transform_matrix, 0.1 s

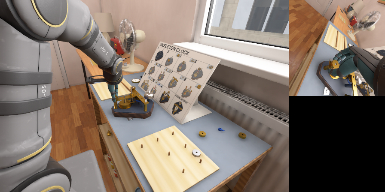R 316 370 91, 0 -2 -100, 39 92 -1, 29, tips 13 18 105, 20 60 105, 5 60 105. Base. Camera 158 -196 428, 41 76 -50, 88 -47 1
matrix: -0.922 0.388 0.004 0.316 0.388 0.922 -0.015 0.370 -0.010 -0.012 -1.000 0.091; gripper: 0.029; thumb: 0.013 0.018 0.105; index: 0.020 0.060 0.105; middle: 0.005 0.060 0.105
base: 0.000 0.000 0.000

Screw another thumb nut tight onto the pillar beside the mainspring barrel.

matrix: -0.997 -0.073 0.005 0.317 -0.073 0.997 -0.006 0.372 -0.005 -0.007 -1.000 0.092
